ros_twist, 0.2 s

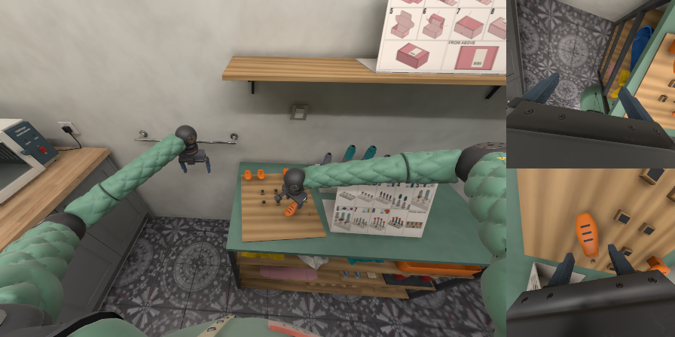R 659 -163 919, 17 -16 -97, 72 69 1, 63. L 759 330 1006, 0 0 -100, 6 -100 0, 110. Base. Camera 147 6 1636, 71 4 -70, 6 -100 0

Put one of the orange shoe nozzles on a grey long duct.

right_twist: {linear: {x: -0.014, y: 0.019, z: -0.006}, angular: {x: -0.53, y: -0.49, z: 0.00}}
right_gripper: {position: 0.063}
left_twist: {linear: {x: 0.000, y: 0.002, z: 0.000}, angular: {x: 0.00, y: 0.00, z: 0.00}}
left_gripper: {position: 0.110}
cmd_vel: {linear: {x: 0.000, y: 0.000}, angular: {z: 0.00}}
